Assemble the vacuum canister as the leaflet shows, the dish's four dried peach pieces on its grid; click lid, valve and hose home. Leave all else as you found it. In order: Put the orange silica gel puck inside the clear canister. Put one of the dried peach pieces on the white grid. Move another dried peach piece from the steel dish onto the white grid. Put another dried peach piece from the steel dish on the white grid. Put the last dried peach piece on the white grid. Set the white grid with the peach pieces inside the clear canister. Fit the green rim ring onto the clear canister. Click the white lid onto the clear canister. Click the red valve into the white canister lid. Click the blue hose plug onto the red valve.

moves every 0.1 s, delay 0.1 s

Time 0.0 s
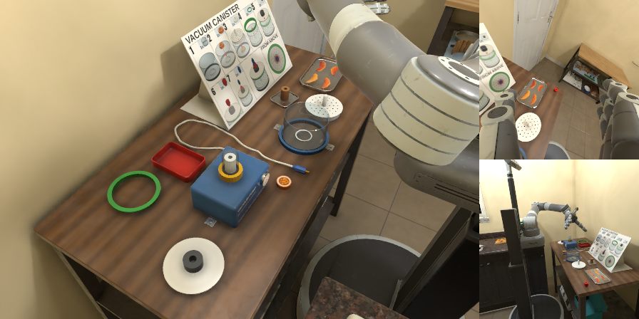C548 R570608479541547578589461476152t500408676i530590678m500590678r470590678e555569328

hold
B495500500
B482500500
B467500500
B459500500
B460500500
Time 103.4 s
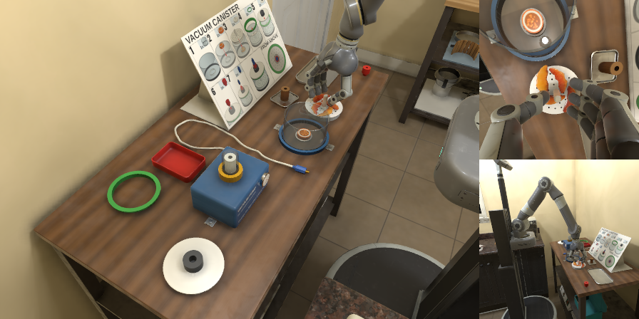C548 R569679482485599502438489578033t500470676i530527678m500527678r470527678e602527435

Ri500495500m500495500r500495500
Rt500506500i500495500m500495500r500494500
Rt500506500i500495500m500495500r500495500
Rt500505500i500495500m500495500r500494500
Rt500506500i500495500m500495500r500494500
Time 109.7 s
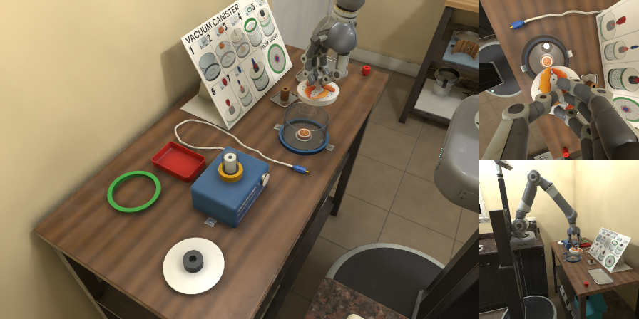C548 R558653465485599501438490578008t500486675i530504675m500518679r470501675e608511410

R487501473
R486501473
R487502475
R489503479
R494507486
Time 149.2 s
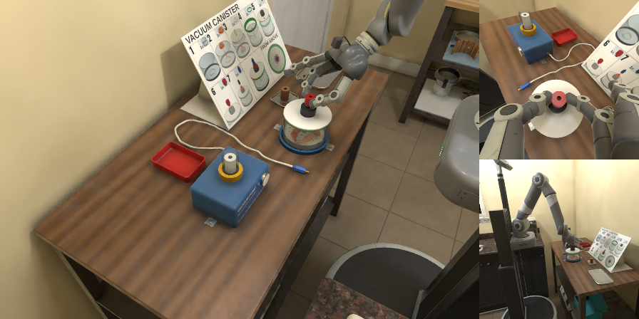C548 R551658451432569477463495593020t500476675i530598675m500520677r470599675e609520429

R500502500
hold
hold
R500505500
R500508500
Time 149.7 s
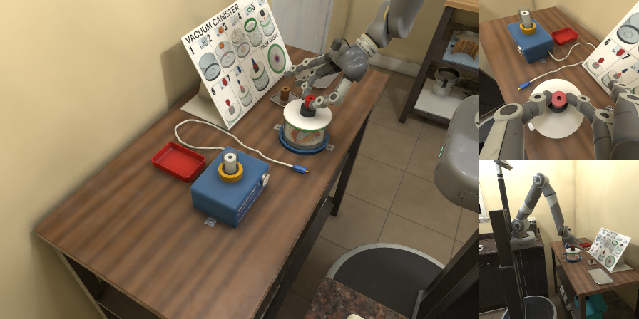C548 R551659451432569477463495593020t500477675i530598675m500520677r470599675e609520430

R500509500
R501508500
R501508500t500523491i500499500m500468486
R501510500t500522491m500467484
R501511501
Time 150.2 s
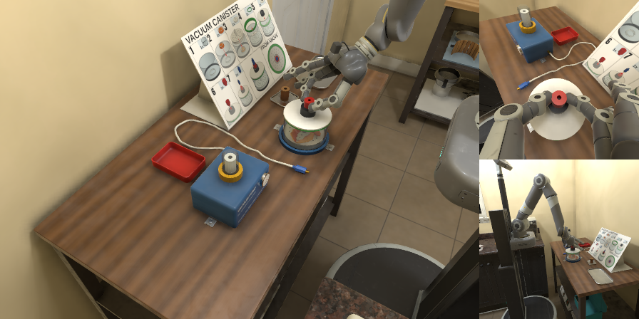C548 R550661450431569477463495593020t500477675i530597676m500520677r470599675e608522432

R500510500i500498501
R500511500
R500513500
hold
hold
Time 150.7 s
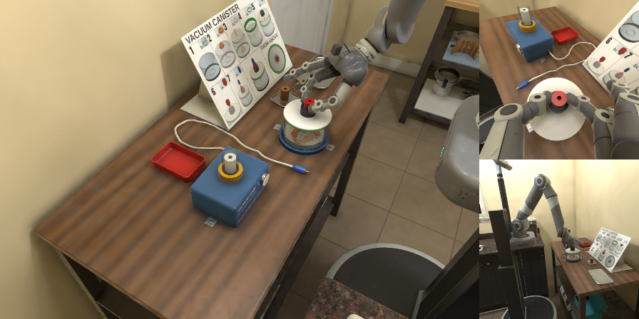C548 R550661450431568477463494593020t500477675i530595676m500520676r470599675e608522433

R500512500
R500511500
R500508500
R501505500
R501502500
R501499500
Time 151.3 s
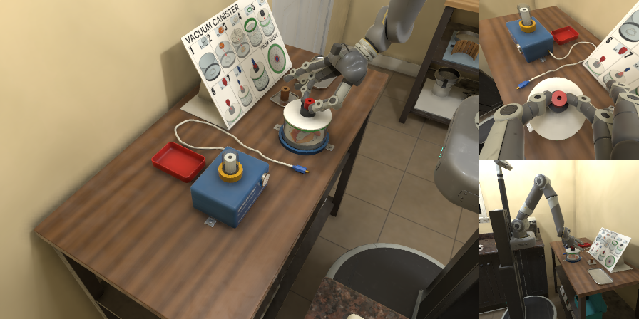C548 R551661450431569477463495593020t500477675i530595676m500520676r470599675e608522432

R500497500
R500497500
hold
hold
hold
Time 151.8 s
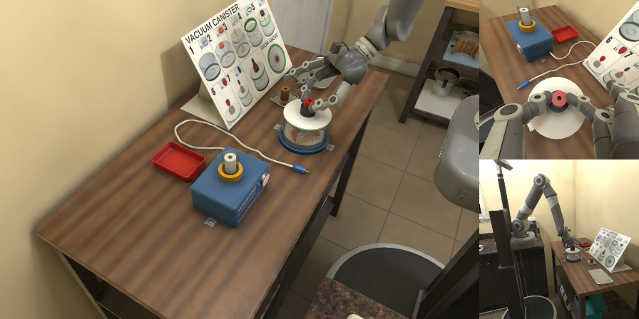C548 R551661450432569477463495593020t500477675i530595676m500520677r470599675e608521431

R501501501
R501502500
R501502500
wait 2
Rt500517493m500472488
Rt500510499i500504498m500482495r500504497
Rt500482508i500514492m500507504r500512492
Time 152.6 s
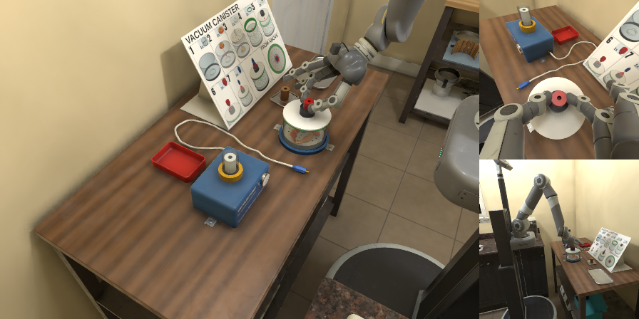C548 R550661450432569477463495593020t500477675i530595676m500521677r470599675e608521431

Rt500452508i500522486m500548507r500516490
R501502500t500440501i500522485m500557504r500518487
Rt500452496i500517487m500548498r500515489
Rt500471493i500509493m500531493r500510492
Rt500484495
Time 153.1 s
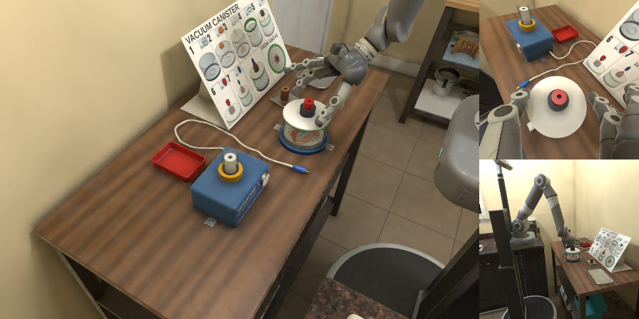C548 R551661450432569477463495593134t500419681i530622659m500577682r470623659e608522432

Rt500490496
R500498500t500499498m500499499
R500486499500500499500t500510498m500489499
R499475498500502497500t500510499
R498477493501508491500t500509499m500490499
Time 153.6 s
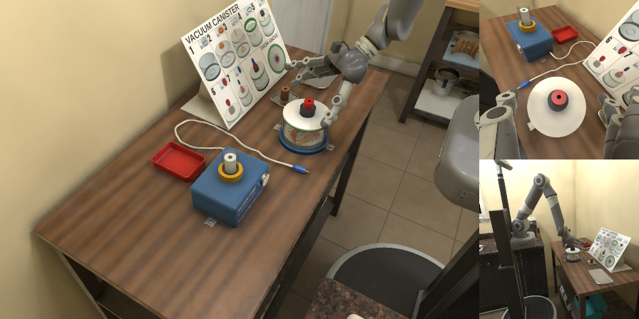C548 R551657451432570477464496593141t500416677i530624657m500581679r470624658e610517426

R496484487501513486500t500508499m500489499
R495489487501515485500t500507500m500488500
R496492489501514486500t500507499m500488500
R497494490501512488500t500507500m500487501
R496495490500512489500t500507500m500487500
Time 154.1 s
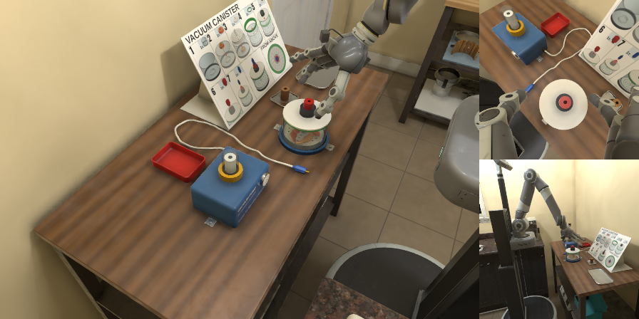C548 R549650445448585492487501599113t500427676i530624657m500564678r470624658e615508404

R496496490500512490500t500508500m500488500
R496498490500513492500t500509500m500488499
R497499490499513493500t500509500m500488493
R497499490499513493500t500510500m500488488
R497500489499514494500t500510500m500488484
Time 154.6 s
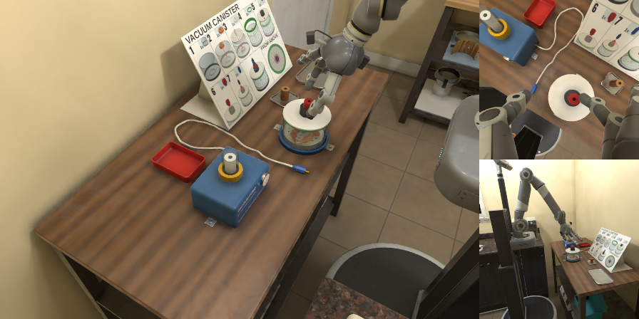C548 R548649439463593503514502599077t500440676i530624657m500541671r470624658e617506395

R497501488498516495500t500510500m500489489
R497502488498516495500t500510498m500496494
R496502488498516494500t500511491m500498498
R496502487498517494500t500512487m500497500e488501484
R497502487498517494500t500512484m500497500e487502482
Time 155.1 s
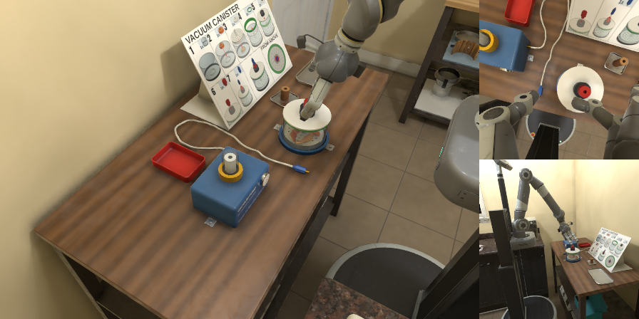C548 R546649433473596509540503592053t500455671i530624657m500531660r470624658e613506388

R497504485498519494500t500511489
R496508481497523494500t500507497
R495512476496527494500t500500504i500497503m500492497r500499501
R496517472496527494500t500494504i500501500m500499500r500501499
R497521472496525495500t500500498
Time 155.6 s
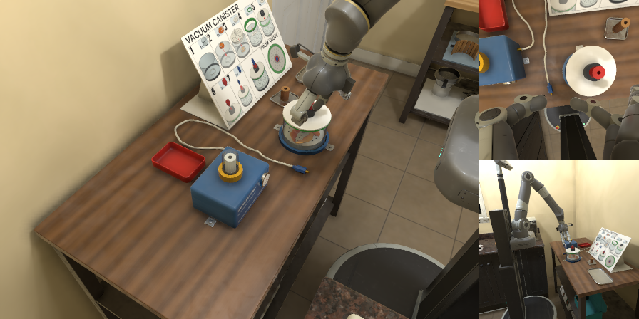C548 R544654423489599512575501566036t500466661i530624658m500525659r470623658e602510377

R500527478496519497500m500504501
R502531484497512499500
R504529491499507500500t500503499
R503523495500504500500r500502498
R502512497t500502500
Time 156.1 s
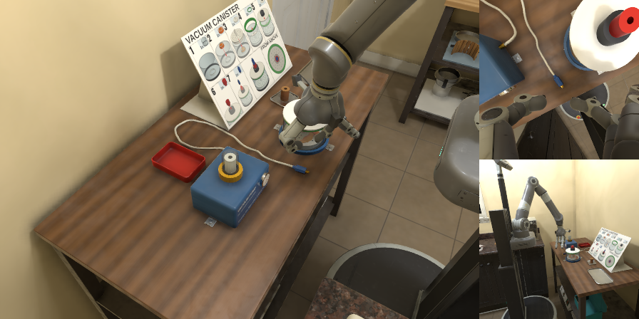C548 R545669413496599510590500543038t500467658i530624658m500529660r470623659e587517372

R501503499
Rr500503497
hold
R499503501499500500500
R498513504497500498500
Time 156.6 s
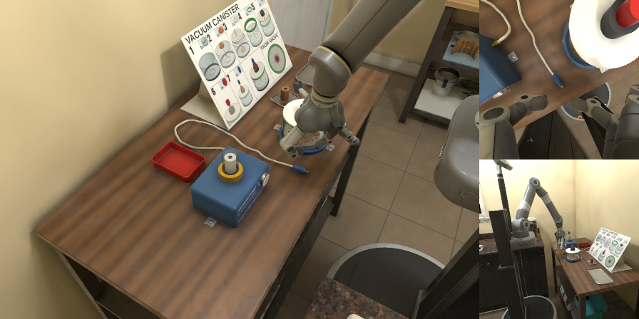C548 R545671413496599509590500543037t500469658i530624658m500529660r470622659e586518373

R497523507495500496500
R497529507495500496500
R497530505495500497500
R499526503497500498500
R500522502
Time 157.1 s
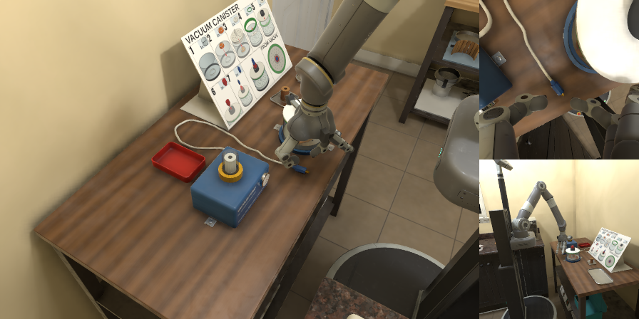C548 R544685415502600501590497543037t500469658i530624658m500529660r470622659e572528382

R500519500
R500516500
R500512500
R501509500
hold
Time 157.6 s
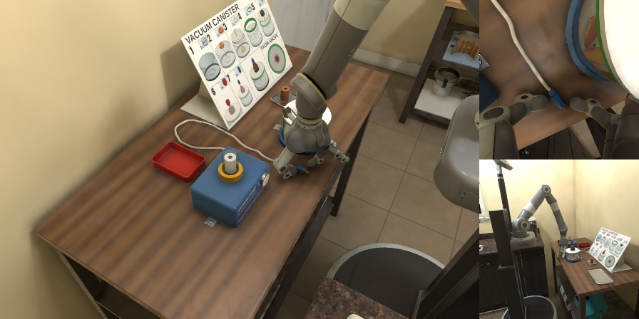C548 R544694415503600501590497543037t500469658i530624658m500529660r470622659e567534386

R500501500
hold
hold
Rt500505500m500495500r500502498
R499500501
hold
